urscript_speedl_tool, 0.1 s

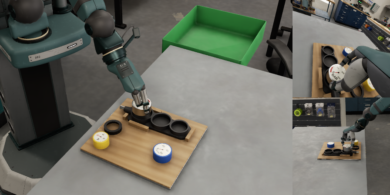R -10 658 792, 24 97 10, 39 0 -92, 33, tips 15 13 124, 15 77 126, 6 45 65. Camera 726, 0 63 78, 100 0 0

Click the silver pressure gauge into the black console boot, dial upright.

speedl(in_tool([-0.004, 0.010, 0.022, 0.00, 0.00, 0.00]), a=5)
rq_move(208)
set_thumb([0.004, 0.044, -0.009])
set_index([0.002, -0.040, -0.012])
set_middle([0.000, 0.000, 0.000])
